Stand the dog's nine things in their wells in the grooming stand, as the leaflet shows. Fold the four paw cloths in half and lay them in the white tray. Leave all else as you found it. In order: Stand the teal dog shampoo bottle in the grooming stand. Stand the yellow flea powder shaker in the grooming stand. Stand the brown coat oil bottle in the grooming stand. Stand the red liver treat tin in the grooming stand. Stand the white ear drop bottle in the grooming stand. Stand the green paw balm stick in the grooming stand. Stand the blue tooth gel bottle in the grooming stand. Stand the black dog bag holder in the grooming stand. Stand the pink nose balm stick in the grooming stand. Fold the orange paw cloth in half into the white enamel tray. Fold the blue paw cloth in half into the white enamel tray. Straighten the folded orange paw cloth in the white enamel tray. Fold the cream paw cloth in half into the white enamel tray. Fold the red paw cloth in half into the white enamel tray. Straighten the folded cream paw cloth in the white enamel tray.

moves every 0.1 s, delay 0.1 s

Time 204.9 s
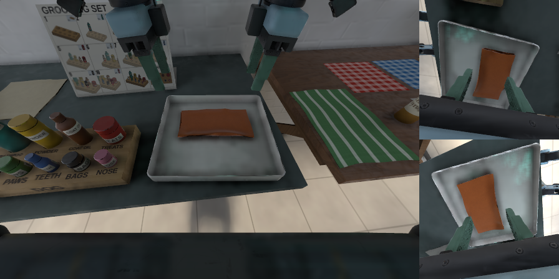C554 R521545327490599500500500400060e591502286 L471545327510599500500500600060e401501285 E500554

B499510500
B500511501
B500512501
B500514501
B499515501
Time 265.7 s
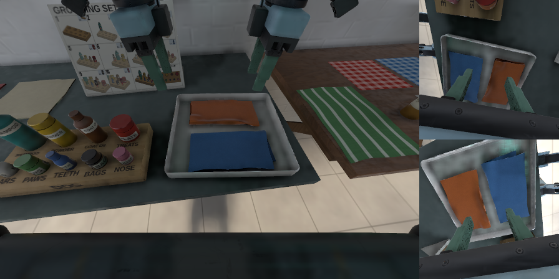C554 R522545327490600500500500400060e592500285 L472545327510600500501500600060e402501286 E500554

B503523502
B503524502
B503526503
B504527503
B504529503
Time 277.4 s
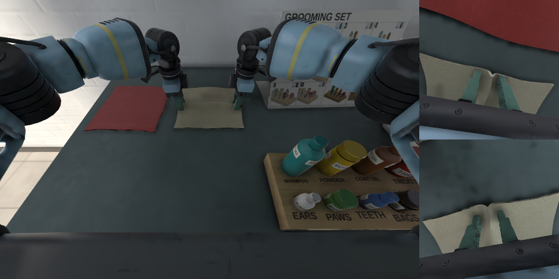C554 R522593361491600500501500400030e573530300 L471594361510600500500500600030e419530300 E500554

hold
R500503500499500500494 L500502500500500500495
hold
hold
R500503500500500500500
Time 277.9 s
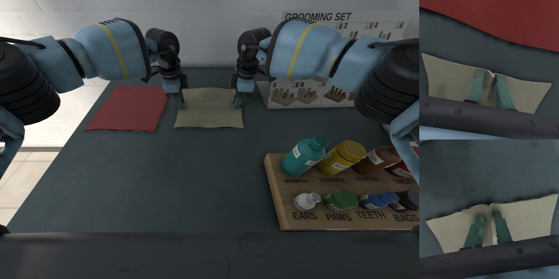C554 R522593361491600500501500400020e572530300 L471594361509600500500500600020e419530300 E500554

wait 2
R500503500500500500494 L500502501500500500494
hold
R501503500500500500495 L500502500500500500495
hold
R501503501499500500497 L500502500499500500497
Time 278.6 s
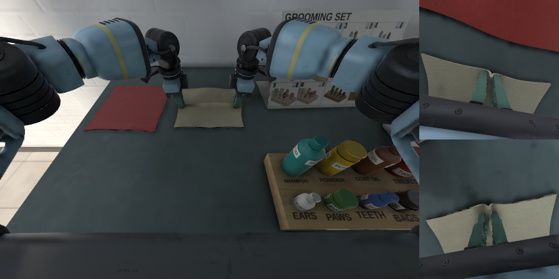C554 R522593361491600500501500400011e573529300 L471594361510600501500499600010e419530300 E500554

hold
R500503501500500500497 L500502500500500500497
hold
hold
hold
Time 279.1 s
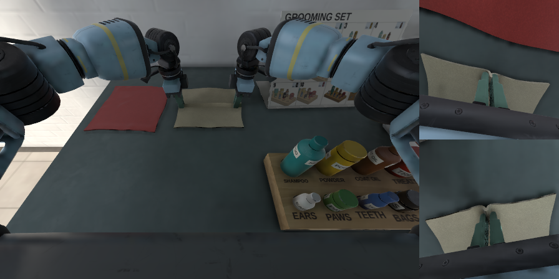C554 R522593361491600500501500400005e572530300 L471594361510600501500499600005e419530300 E500554

hold
R501503501500500500504 L500502500499500500504
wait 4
R500497501 L500496500500500500500
R500490501 L500489500
R500481501 L500480500
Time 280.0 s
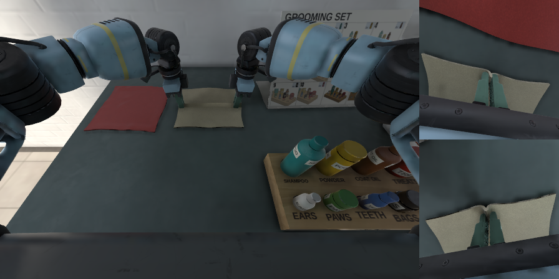C554 R522592361491600500501500400005e572529299 L471592361510600500500500600005e419529299 E500554

R501474501500500501500 L500474499
R501472501 L500472500
R500472500 L500473500
R499472500 L500473500
R500472499 L500472500
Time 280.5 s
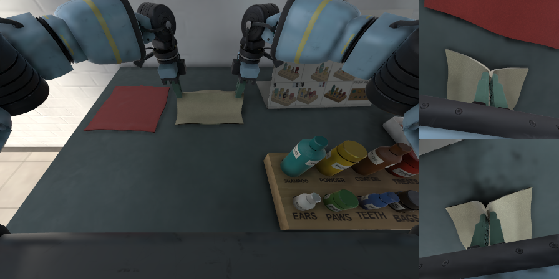C554 R522578361490599500501500400005e572522298 L471578360510600500500500600005e419522298 E500554

R500473499 L500473499
R500473499 L501473499
R500473499 L501473499
R500473497 L500473498
R500473494 L500474495
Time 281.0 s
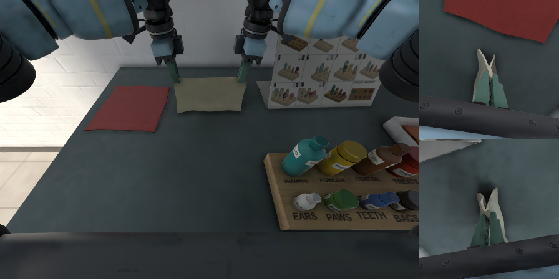C554 R522563361490599500501500400005e571515297 L471563360510600500500500600005e421515297 E500554

R500474491 L500474491
R500476487500501500500e508484493 L500476487
R500479484e512483491 L500478484
R500482480 L501482481500500499500
R500486477 L501485479e484487491
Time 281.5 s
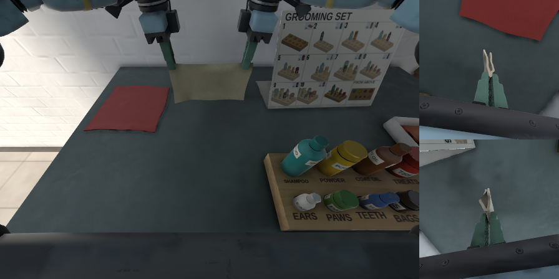C554 R522550354490600500500500400005e576507293 L471550353509600500500500600005e417508294 E500554

R500490477 L501489478
R501493479 L501492479500501500500
R500495484500501500500 L500496484
R500498489 L500498488
R500500494 L500499494
